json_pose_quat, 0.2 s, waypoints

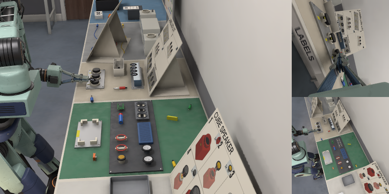R 265 388 36, 99 -1 -14, 14 0 99, 0. Base. Camera 466 -1456 894, 5 88 -47, 100 -6 -2
{"arm": {"position": [0.265, 0.388, 0.036], "rotation": [0.465, 0.537, 0.531, 0.463], "gripper": 0.000}, "base": [0.000, 0.000, 0.000]}

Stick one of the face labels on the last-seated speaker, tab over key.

{"arm": {"gripper": 0.015}}
